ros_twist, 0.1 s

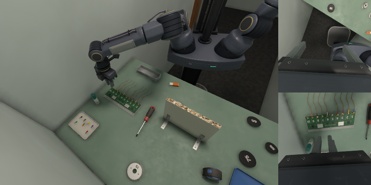R 473 -507 172, 0 0 -100, 41 91 0, 18. L 312 333 469, 0 0 -100, 0 -100 0, 110. Base. Camera 896 -188 770, -54 -20 -82, -24 97 -8

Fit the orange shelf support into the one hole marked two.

right_twist: {linear: {x: -0.007, y: -0.001, z: 0.003}, angular: {x: 0.00, y: 0.00, z: 0.00}}
right_gripper: {position: 0.018}
left_twist: {linear: {x: -0.009, y: -0.002, z: 0.003}, angular: {x: 0.00, y: 0.00, z: 0.00}}
left_gripper: {position: 0.110}
cmd_vel: {linear: {x: 0.276, y: -0.104}, angular: {z: 0.00}}
